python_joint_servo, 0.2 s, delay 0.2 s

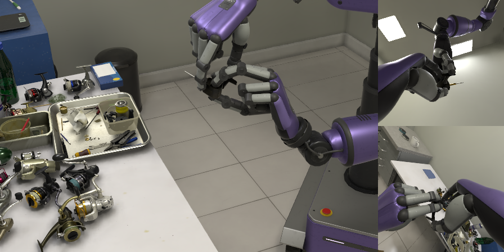R joints -41 137 48 120 68 -74 95, 755 -388 312, 7 -15 -99, 93 -36 12, 57, tips 25 25 218, 27 139 219, 11 79 110, -18 75 98, -39 73 89. L joints 51 -7 -67 56 31 51 14, 779 -371 293, 39 -91 15, 4 -14 -99, 26, tips 26 -55 217, 41 -108 219, 10 -106 219, -17 -75 98, -39 -73 89. Torso joints 410. Camera 2104 154 1063, -77 -36 -53, -40 91 -4
right.servo_j([-0.708, 2.388, 0.832, 2.103, 1.184, -1.297, 1.664])
right.gripper.move(0.057)
right.move_thumb(0.025, 0.025, 0.218)
right.move_index(0.027, 0.139, 0.219)
right.move_middle(0.011, 0.079, 0.110)
right.move_ring(-0.018, 0.075, 0.098)
right.move_little(-0.039, 0.073, 0.089)
left.servo_j([0.893, -0.129, -1.176, 0.976, 0.545, 0.891, 0.240])
left.gripper.move(0.026)
left.move_thumb(0.026, -0.055, 0.217)
left.move_index(0.041, -0.108, 0.219)
left.move_middle(0.010, -0.106, 0.219)
left.move_ring(-0.017, -0.075, 0.098)
left.move_little(-0.039, -0.073, 0.089)
torso.move(0.410)

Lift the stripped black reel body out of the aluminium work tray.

right.servo_j([-0.707, 2.388, 0.832, 2.104, 1.183, -1.297, 1.666])
right.gripper.move(0.042)
right.move_thumb(0.027, 0.056, 0.213)
right.move_index(0.030, 0.109, 0.214)
right.move_little(-0.038, 0.072, 0.089)
left.servo_j([0.893, -0.129, -1.175, 0.980, 0.546, 0.886, 0.239])
left.gripper.move(0.011)
left.move_thumb(0.027, -0.084, 0.208)
left.move_index(0.039, -0.095, 0.215)
left.move_middle(0.010, -0.091, 0.212)
